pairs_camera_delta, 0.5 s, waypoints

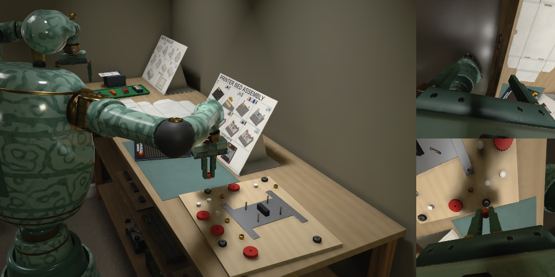R 1 115 1305, 0 91 41, -93 14 -33, 15. L -565 -249 1719, -1 91 41, 94 -13 31, 110. Base. Camera 720, 1 -91 -41

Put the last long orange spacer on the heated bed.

R: position x=-104 y=-69 z=+150 rotation rx=+0.2 ry=-0.1 rz=+0.1 grip=-15 | L: position x=+0 y=+0 z=+1 | base forward=+0 left=+0 turn_left=+0.0
